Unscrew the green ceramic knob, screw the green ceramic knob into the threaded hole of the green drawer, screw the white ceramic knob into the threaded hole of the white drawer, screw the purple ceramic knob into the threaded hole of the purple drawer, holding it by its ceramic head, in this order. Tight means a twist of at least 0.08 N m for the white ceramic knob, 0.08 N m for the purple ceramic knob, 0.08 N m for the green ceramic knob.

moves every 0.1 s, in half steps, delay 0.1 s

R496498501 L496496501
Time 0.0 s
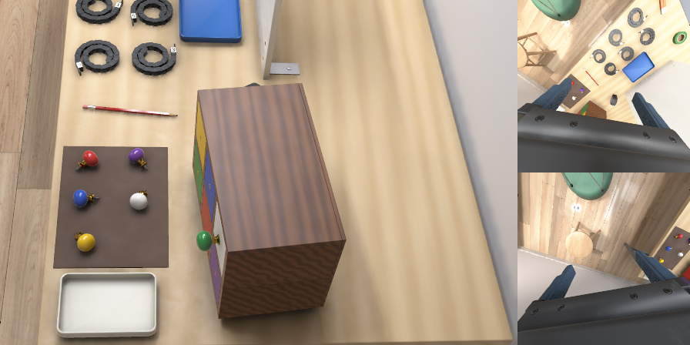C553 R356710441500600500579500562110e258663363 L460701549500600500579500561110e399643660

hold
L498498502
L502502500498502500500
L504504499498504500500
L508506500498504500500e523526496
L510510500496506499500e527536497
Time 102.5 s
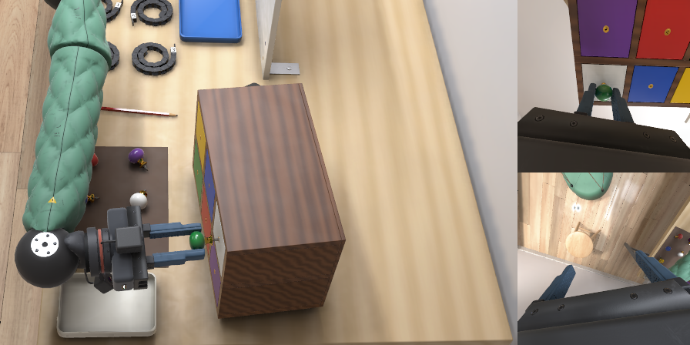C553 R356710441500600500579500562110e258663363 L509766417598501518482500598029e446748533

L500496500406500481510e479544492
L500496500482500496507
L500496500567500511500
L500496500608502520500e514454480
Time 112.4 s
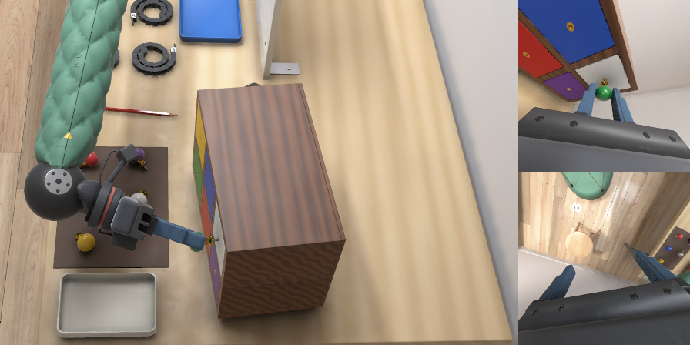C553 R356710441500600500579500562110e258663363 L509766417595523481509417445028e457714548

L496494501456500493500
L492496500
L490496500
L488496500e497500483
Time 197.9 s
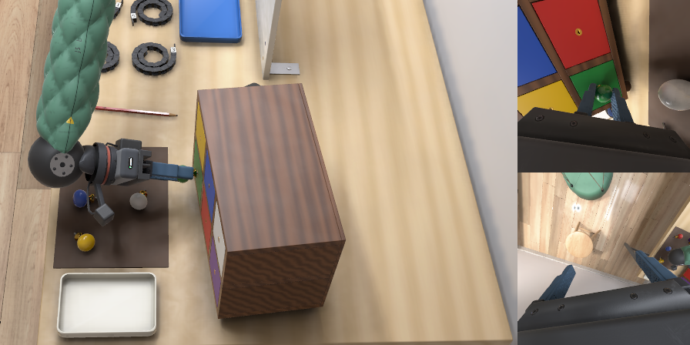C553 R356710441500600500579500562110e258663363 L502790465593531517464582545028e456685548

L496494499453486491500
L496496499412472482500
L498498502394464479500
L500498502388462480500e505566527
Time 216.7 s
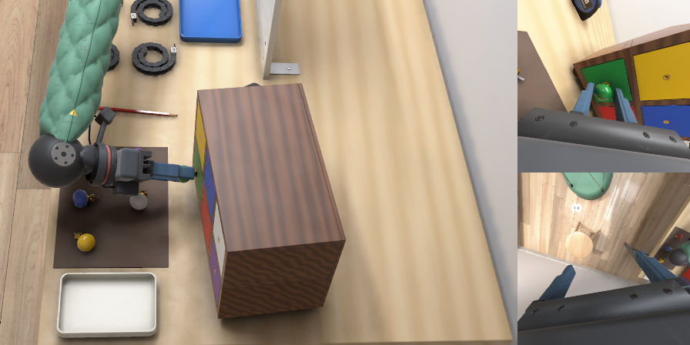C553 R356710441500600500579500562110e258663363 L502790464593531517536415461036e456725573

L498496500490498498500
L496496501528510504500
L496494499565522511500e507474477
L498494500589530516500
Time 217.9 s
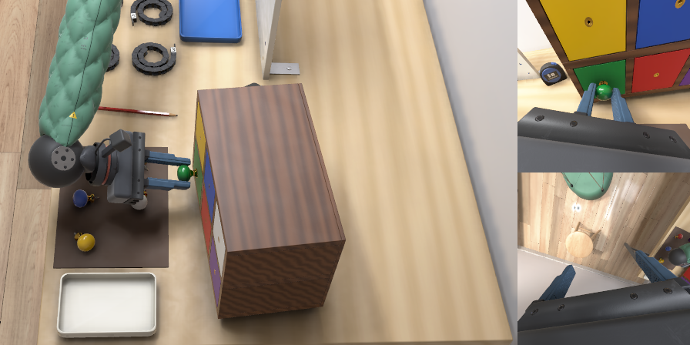C553 R356710441500600500579500562110e258663363 L502790465593531517498554416029e458707564

L498496498602536518500
L498496500602534518500
Re508508500 L498496500602534518500e498454449
L498496500604536519500
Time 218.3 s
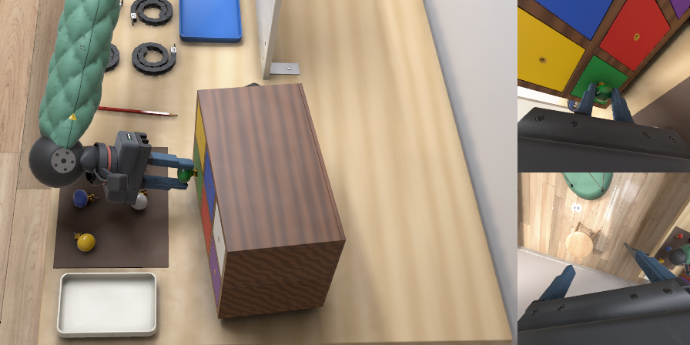C553 R356710441500600500579500562110e258663363 L503790465594531517473594478028e458697557

L496496499604536519500
L498496500589528516510
L498494500520506504508
L498494500441480488500e504538511
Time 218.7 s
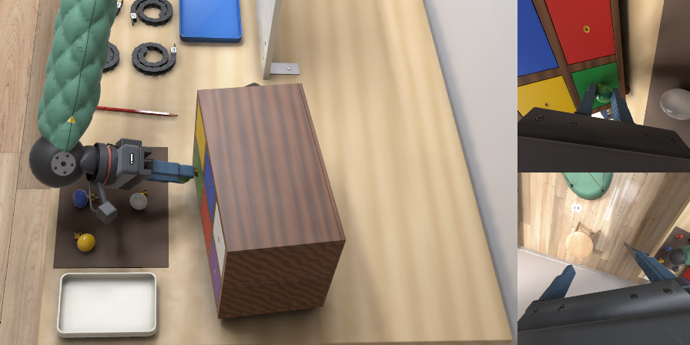C553 R356710441500600500579500562110e258663363 L503790465593531517465588531036e457689551

L498496502402468482500
L498498502396466481500e504558523
L498496502398466480500
L496494499396466479500
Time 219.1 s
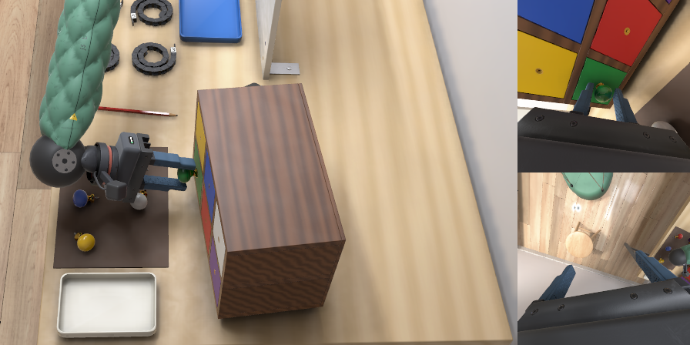C553 R356710441500600500579500562110e258664363 L503790465593531517479587456036e458700559

L496494501394466481500e499554516
L496498501394466481500
L498496502398466480500
L498500502398466480500
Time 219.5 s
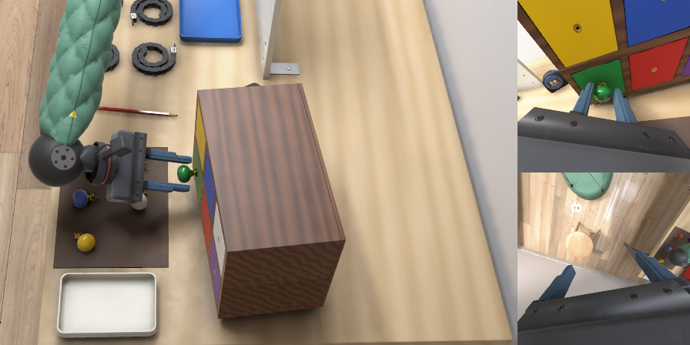C553 R356710441500600500579500562110e258663363 L502790465593531517507531405036e458710566

L498496498396466481500e496548509
L498496500394466481500
L496494499396466479500
L496494501396464481500e493544505
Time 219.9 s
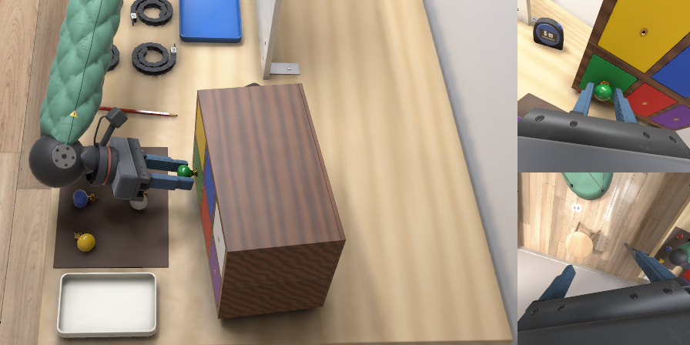C553 R356710441500600500579500562110e258663363 L503790465594531517530456415036e457720571

L498496502394466481500
L498496502400468482500
L498498502422474484500
L498496500449482490487e496524489
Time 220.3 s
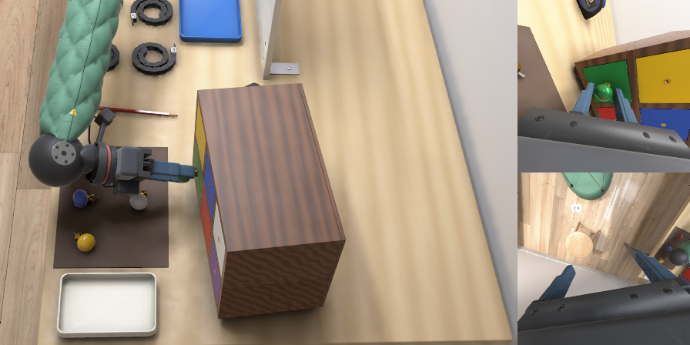C553 R356710441500600500579500562110e258663363 L502790465594531517535410472036e455728574

L496496499490496498500
L496494499530510504500
L498494502567522511500
L498494502593532516500e507468473
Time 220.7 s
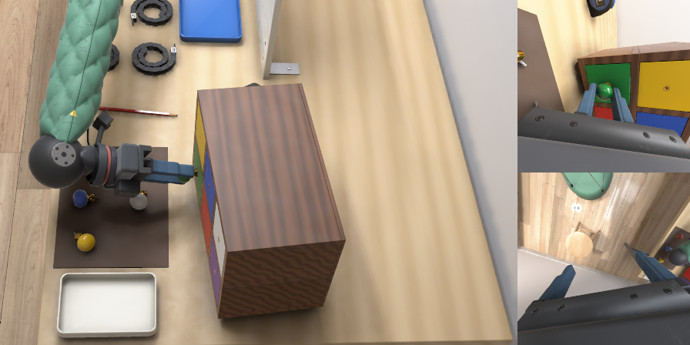C553 R356710441500600500579500562110e258663363 L502790465593531517536417457028e455726573

L498494502602534518500
L498494500605536517500e507464465
L498494500603536516500
L498494500603536516500e507458467
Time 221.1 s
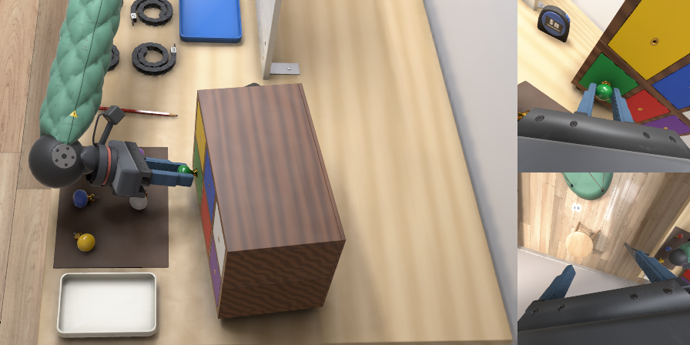C553 R356710441500600500579500562110e258663363 L502790465593531517527468409028e457719570

L498494500603536516500
L498494500604536519500
L498494500606536519500
L496494499602536518500e502456460
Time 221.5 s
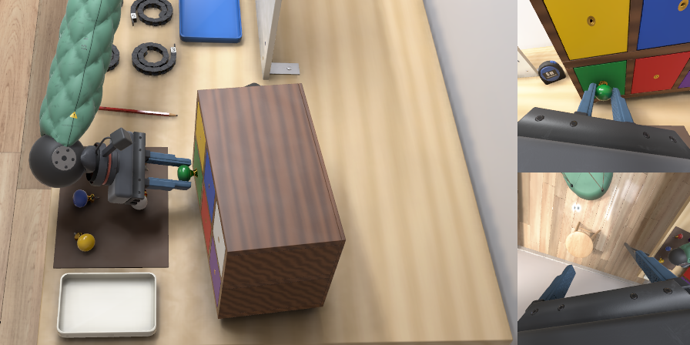C553 R356710441500600500579500562110e258663363 L503790465593531517499551414028e458708565

L496494497604536519500
L496494497604536519500
Re508508500 L496494497602536518500e498456449
L496494499606536519500
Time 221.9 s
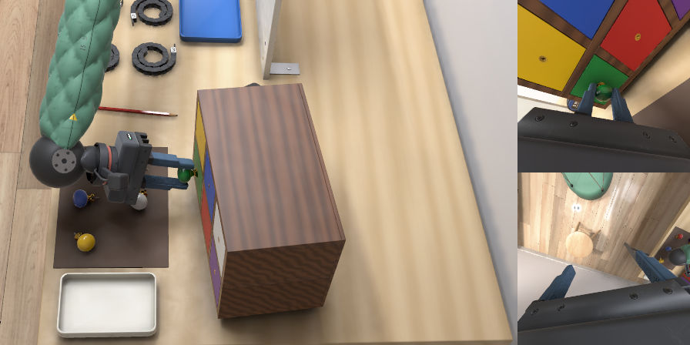C553 R356710441500600500579500562110e258663363 L503790465594531517473594477028e458697557

L496494497604536519500
L496494497598534518500
L496494497561520510500
hold
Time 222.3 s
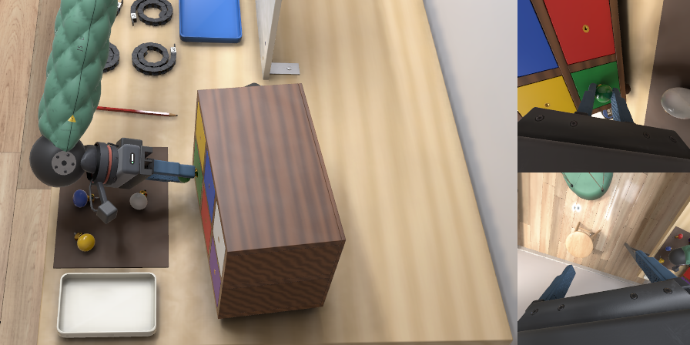C553 R356710441500600500579500562110e258663363 L503790465593531517464583543028e457687550

L498494500
hold
L498494500492498498510
L496494497455486491508e502528498
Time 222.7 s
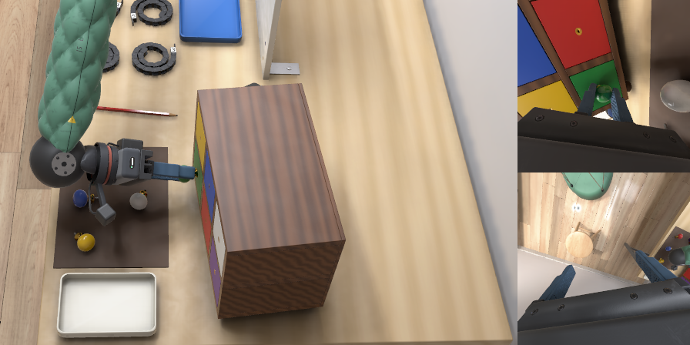C553 R356710441500600500579500562110e258663363 L503790465593531517464583543031e457687550

L496496497416474483500
L498498502396466481500
L499498504392464480500
L498496502392464478500
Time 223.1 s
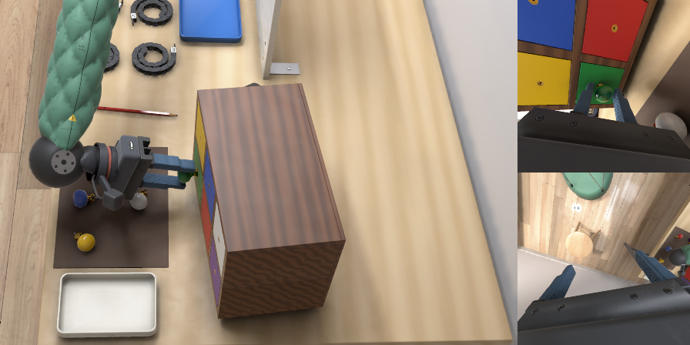C553 R356710441500600500579500562110e258663363 L503790465593532517474592473036e458698558

L496496499392466478500e500554518
L496496499394466481500
L496496499394466481500
L498496502394464481500
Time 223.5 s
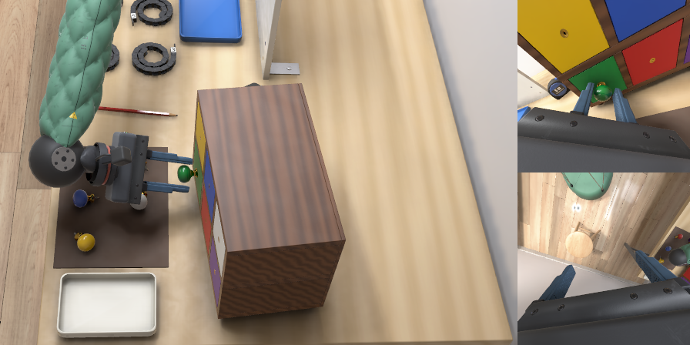C553 R356710441500600500579500562110e258663363 L503790464593531517501545411036e458709565

L498498502394464481500e496548511
L498496502396464479500
L498496500394464479500
L496498499394466479500e493550505
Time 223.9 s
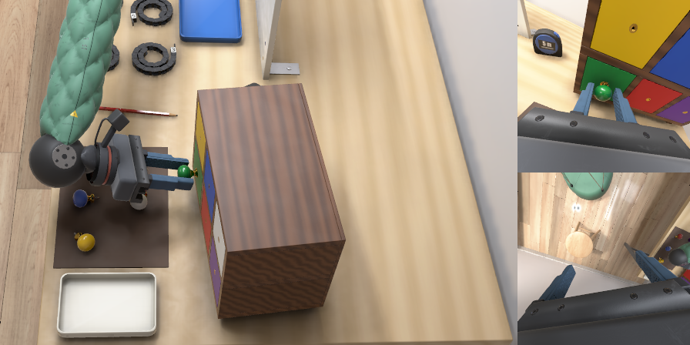C553 R356710441500600500579500562110e258663363 L503790465593531517525477406036e457716569

L496496501394466481500
L496494501394466481500
L498496502398466482500e492544500
L498496500418472484500
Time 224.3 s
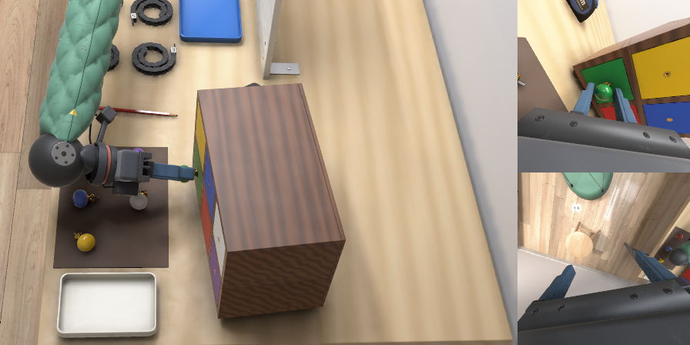C553 R356710441500600500579500562110e258663363 L502790465593532517535413467036e455727574

L498494500445482489488
L498496502490498498500
L498496502530510504500
L498496500569522512500e507476475
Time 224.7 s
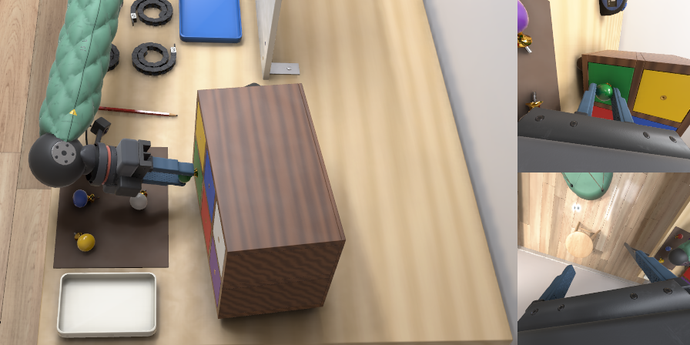C553 R356710441500600500579500562110e258663363 L502790465594531517534408480028e455728574

L498496500595532517500
L498494500607536517495
L498494500607536517500e508460471
L498494500609538518500
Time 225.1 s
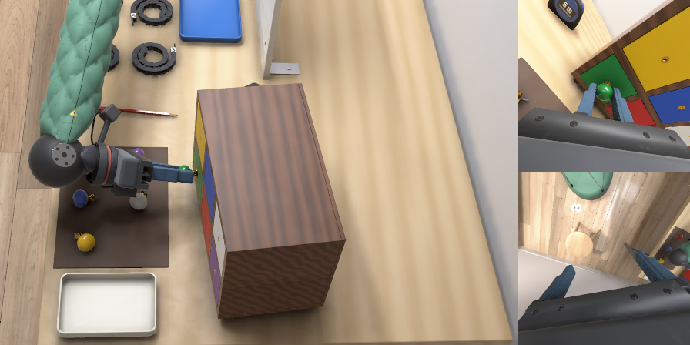C553 R356710441500600500579500562110e258663363 L502790465593532517531452418028e456720571

L498494500607538517500
L498494500609538518500e505462464
L498494498607536517500
L498494498608538520500e504452460
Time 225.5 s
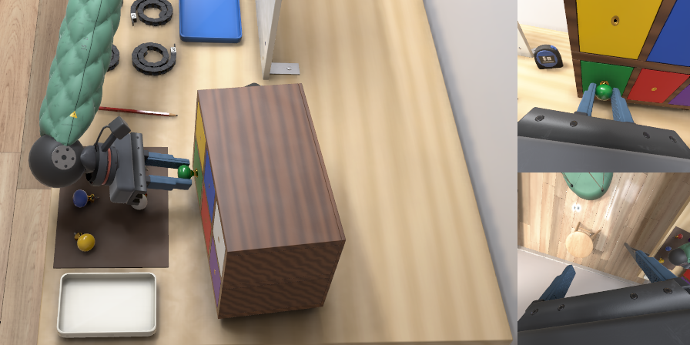C553 R356710441500600500579500562110e258663363 L502790465593531518508530405029e458711566

L498494498608538520500
L498494498604536519500
L498496498608538520500
Re506508499 L498496498606536519500e498452451
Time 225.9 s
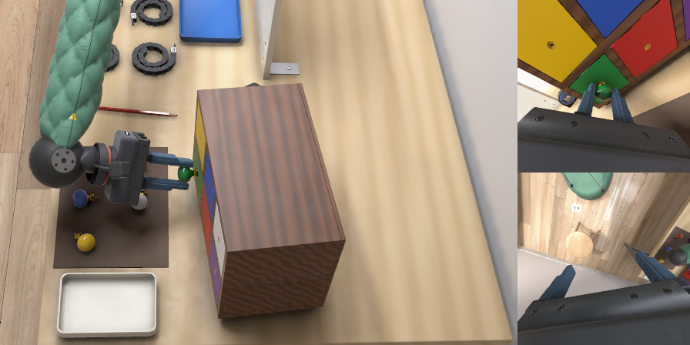C553 R356710441500600500579500562110e258663363 L503790465594531517479588456028e458701560

L498496498606536519500
L498496498608536522500
L498496500600534518500e491450441
L498494500563522511500
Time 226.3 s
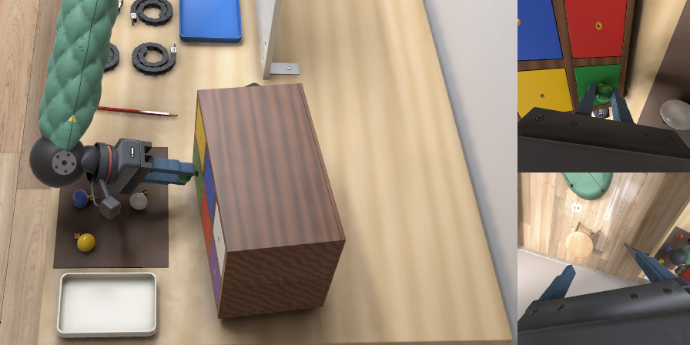C553 R356710441500600500579500562110e258663363 L503790465593531517464587535028e457689551

L498494500524508503500
hold
hold
L496494499453486491510
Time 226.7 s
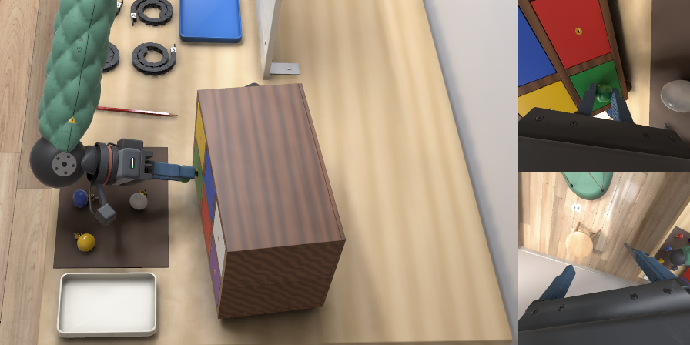C553 R356710441500600500579500562110e258663363 L503790465593531518464582545028e457687549

L496494497408472482508
L498496500390464478500
L498498502386462479500e505566527
L498498502388464480500
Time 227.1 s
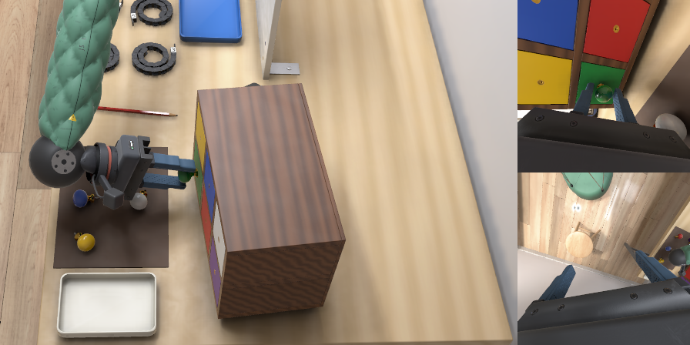C553 R356710441500600500579500562110e258663363 L503790465593532517475592469036e458698558

L498496500390464478500
L498498502388462478500e498560518
L498496500390464478500
L498496500388464480500
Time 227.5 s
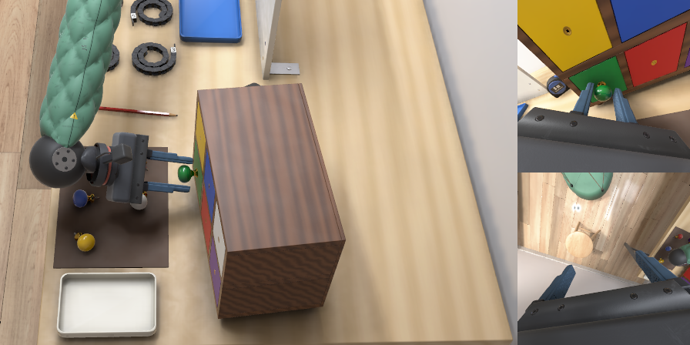C553 R356710441500600500579500562110e258663363 L503790465593531517504540408036e458710565

L496496501390464480500e495550513
L496496501388464478500
L496496499390464478500
L498496500390464480500e493546505
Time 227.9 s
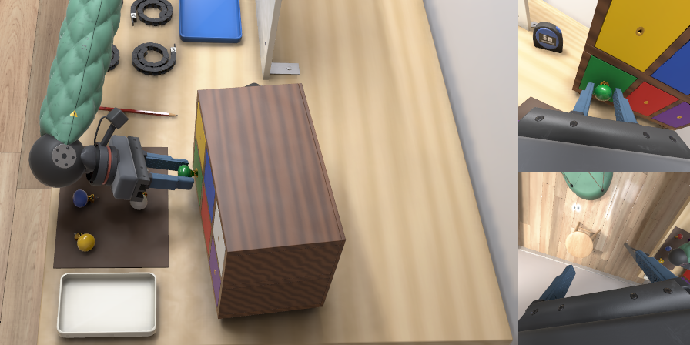C553 R356710441500600500579500562110e258663363 L503790465594531517529459413036e457720571

L498496502388464480500
L498496502390464480500
L498498502390462480500e491546504
L498496500388462480500
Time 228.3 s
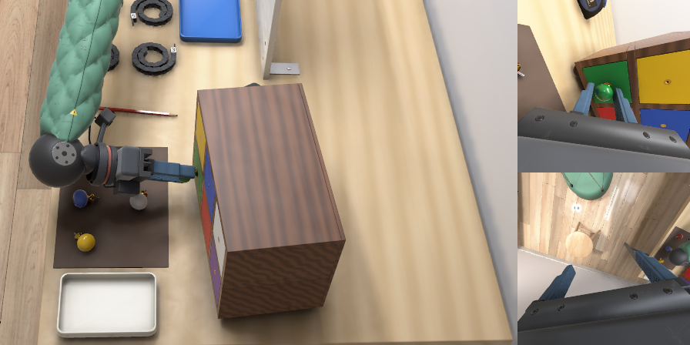C553 R356710441500600500579500562110e258663363 L503790465593531517534408481036e455728574

L496494499392464480500
L496496501418472484500
L498496502445482489488e495522497
L498496500488498498500
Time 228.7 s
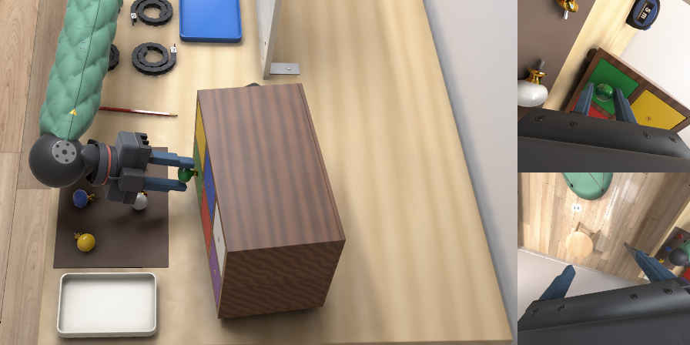C553 R356710441500600500579500562110e258663363 L503790465593531517521413545035e453735577

L498494500532512504500
L498496500571524512500
L496496499598532518500e510468471
L496496499608536520495
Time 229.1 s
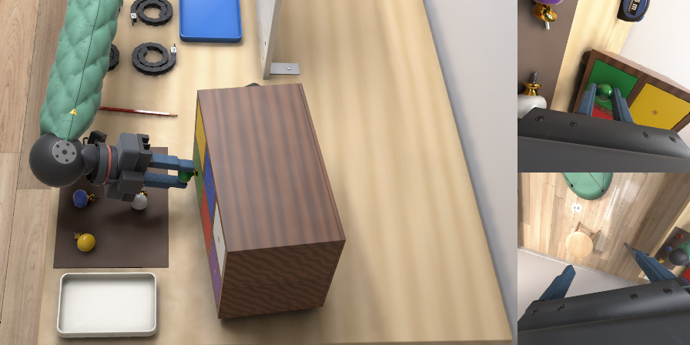C553 R356710441500600500579500562110e258663363 L503790465593531517532405500028e454730575

L496496499612538520500
L498496500613538518500e510458469
L498496500611538518500
L498494500611538518500
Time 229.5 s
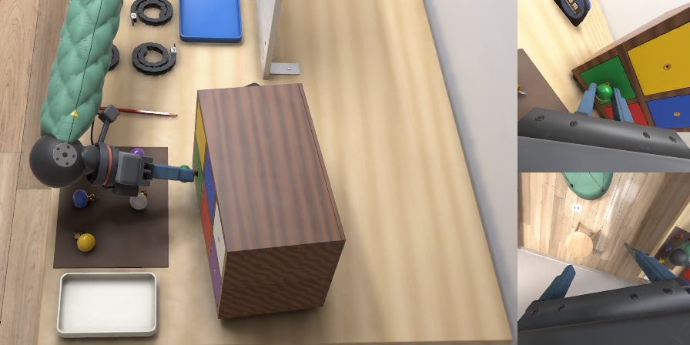C553 R356710441500600500579500562110e258663363 L503790465593531517533444424028e456721571

L498494500613538518500
L498494500613538518500e506460462
L498494500614540521500
L498494498610538520500e504454458
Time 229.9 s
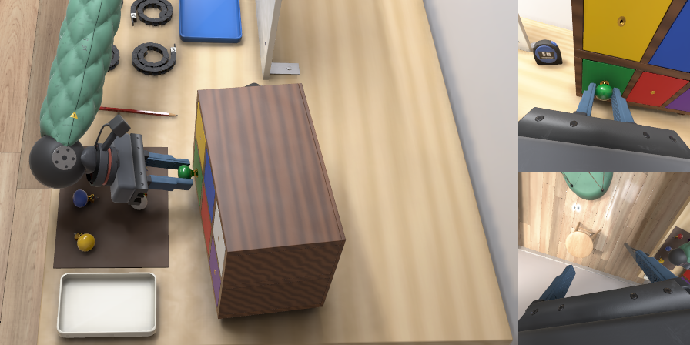C553 R356710441500600500579500562110e258663363 L503790465594531517510522403029e457712567

L498494498614538521500
L498494498612536520500
L498496500614538521500e502450451
L496496499612538520500
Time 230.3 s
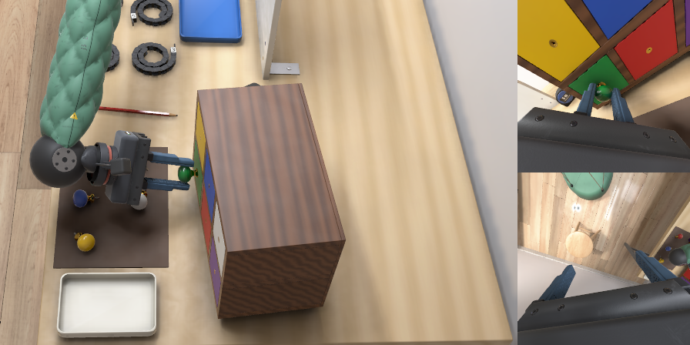C553 R356710441500600500579500562110e258663363 L503790465594531517481585452029e458701560

L496496499614538521500
L496496499614536521500
L498496500604534519505e492452439
L498494502567522511504
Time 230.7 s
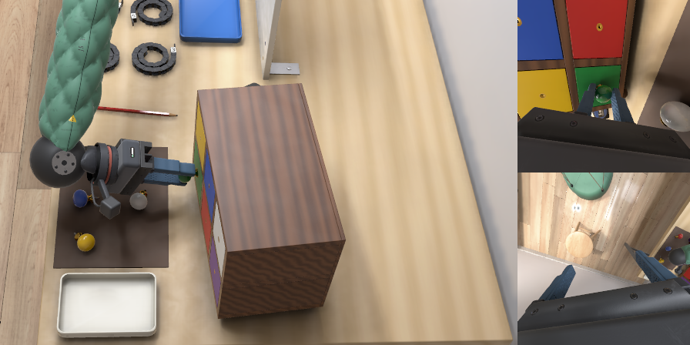C553 R356710441500600500579500562110e258663363 L503790465594531516465587534029e457689551

hold
hold
hold
hold
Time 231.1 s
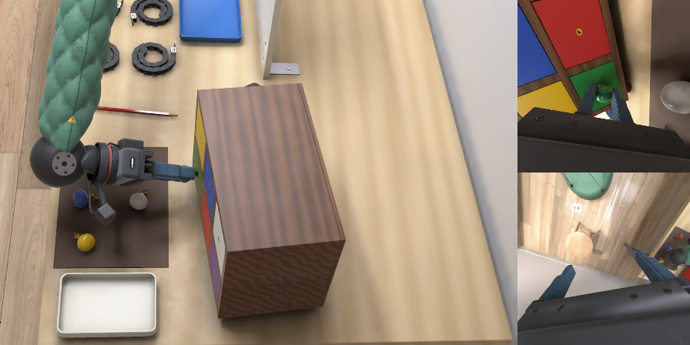C553 R356710441500600500579500562110e258663363 L503790465594531516465582545028e457687550

hold
L498494500455484491510
L498494500409470484508
Re506510499 L498496502390464480500e506564530
L498498502386462479500
